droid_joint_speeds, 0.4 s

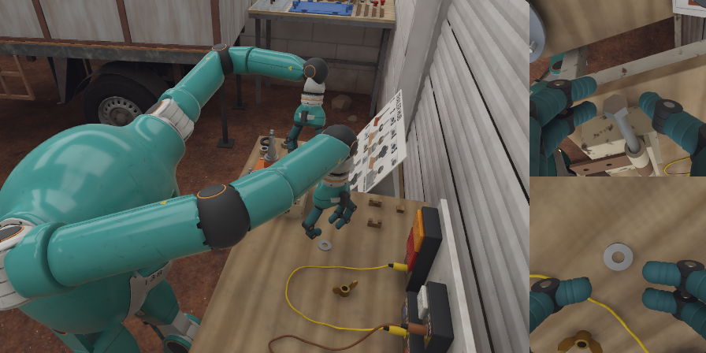R joints 130 6 -85 52 110 -87 16, 465 189 54, 1 -1 -100, 55 84 0, 36, tips 0 -28 130, 12 25 130, -12 26 131. L joints -37 93 63 108 -61 87 0, 337 447 63, 5 -34 -94, 97 -20 12, 34, tips 0 26 145, 12 -25 147, -12 -25 147. Torso joints 428. Base. Camera 562 -453 692, -29 74 -61, 93 37 0

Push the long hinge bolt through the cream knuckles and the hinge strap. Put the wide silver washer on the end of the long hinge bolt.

[-0.03, 0.01, -0.01, 0.01, -0.01, 0.04, 0.15, 0.71, 0.000, 0.000, 0.000, 0.000, 0.000, 0.000, 0.000, 0.000, 0.000, 0.00, 0.00, 0.00, 0.00, 0.00, 0.00, 0.00, 0.73, 0.000, 0.000, 0.000, 0.000, 0.000, 0.000, 0.000, 0.000, 0.000, 0.000, 0.000, 0.000, 0.000]
